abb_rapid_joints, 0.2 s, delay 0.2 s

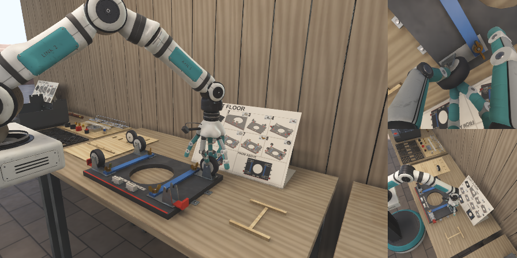R joints 27 46 83 0 52 -26, 612 -279 102, -1 0 -100, 100 0 -1, 18, tips 0 -19 146, 89 -29 145, 6 15 144, -6 15 144, -89 -29 145. Torso joints 692. Base. Camera -114 -743 464, 77 57 -28, 60 -80 1
MoveAbsJ [26.7,46.2,82.7,-0.5,51.8,-26.4], vmax, fine, tool0;
g_MoveTo 18.3;
Set_thumb [0.0,-19.1,145.5];
Set_index [89.3,-28.8,145.4];
Set_middle [6.0,15.0,144.0];
Set_ring [-5.9,15.0,144.4];
Set_little [-89.1,-28.7,145.2];
Set_torso [692.4];
Set_base [0.0,0.0,0.0];

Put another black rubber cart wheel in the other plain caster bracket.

MoveAbsJ [26.6,45.1,82.7,-0.5,52.7,-26.3], vmax, fine, tool0;
g_MoveTo 21.0;
Set_thumb [0.0,-21.4,145.2];
Set_index [89.3,-28.7,145.4];
Set_middle [6.0,16.0,144.0];
Set_ring [-6.8,16.3,144.3];
Set_little [-88.8,-28.5,145.3];
Set_base [-0.1,0.2,0.0];
